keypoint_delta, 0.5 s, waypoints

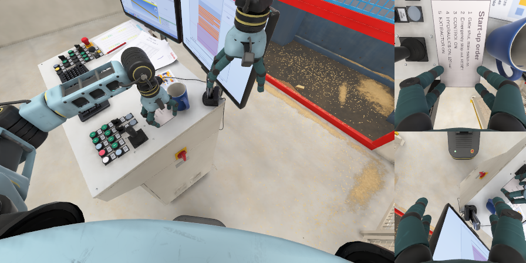R 101 287 339, 0 100 0, -99 0 12, 112, tips 19 -66 131, 19 66 131, -19 66 131, -19 -66 131. L -125 466 362, 9 99 8, 78 -12 62, 58, tips 19 37 131, 19 -37 131, -19 -37 130, -19 37 131. Camera 559, 0 85 53, 100 0 0

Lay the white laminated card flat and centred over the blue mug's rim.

R501501501 L553450557489502489512498508t500494500i500510499m500509499r500491499
